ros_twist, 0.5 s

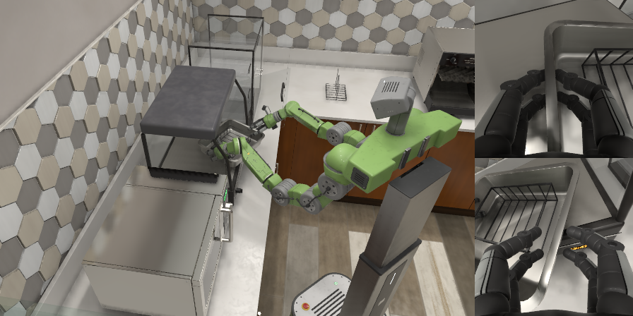R 819 25 1082, 52 64 -58, 60 -75 -29, 33, tips 19 -24 146, 18 26 146, -18 21 147, -18 -24 146. L 789 319 1071, 76 16 -62, 25 -97 5, 0, tips 19 6 143, 18 -8 146, -18 -3 143, -18 9 144. Camera -509 1090 2323, 62 -45 -65, -59 -81 0

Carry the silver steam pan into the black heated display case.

right_twist: {linear: {x: -0.091, y: -0.133, z: 0.126}, angular: {x: 0.22, y: -0.23, z: -0.06}}
right_gripper: {position: 0.030}
right_thumb: {thumb_x: 0.000, thumb_y: 0.000, thumb_z: 0.000}
right_index: {index_x: 0.000, index_y: -0.006, index_z: 0.001}
right_middle: {middle_x: 0.000, middle_y: 0.002, middle_z: 0.000}
right_ring: {ring_x: 0.000, ring_y: 0.000, ring_z: 0.000}
left_twist: {linear: {x: 0.002, y: 0.009, z: 0.001}, angular: {x: 0.01, y: 0.01, z: 0.07}}
left_gripper: {position: 0.000}
left_thumb: {thumb_x: 0.000, thumb_y: 0.000, thumb_z: 0.000}
left_index: {index_x: 0.000, index_y: 0.000, index_z: 0.000}
left_middle: {middle_x: 0.000, middle_y: 0.000, middle_z: 0.000}
left_ring: {ring_x: 0.000, ring_y: 0.000, ring_z: 0.000}
